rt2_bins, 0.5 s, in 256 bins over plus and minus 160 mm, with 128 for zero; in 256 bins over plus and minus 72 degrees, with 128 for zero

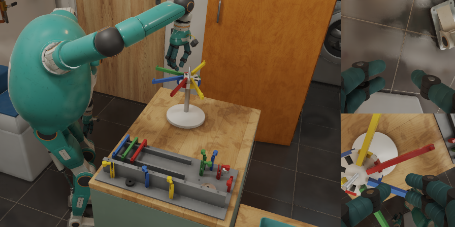R 468 -335 1192, -2 0 -100, -84 -54 2, 16, tips 0 -17 145, 12 17 147, -12 16 146. L 66 331 372, -7 -6 -100, -36 -93 9, 30, tips 0 24 146, 12 -23 147, -12 -23 147. Base. Camera 174 -1514 1829, 18 79 -58, 98 -19 5

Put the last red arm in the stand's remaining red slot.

0 69 72 83 128 126 225 222 128 128 128 128 128 128 128 128 128 128 128 128 128 128 128 193 128 128 128 128 128 128 128 128 128 128 128 128
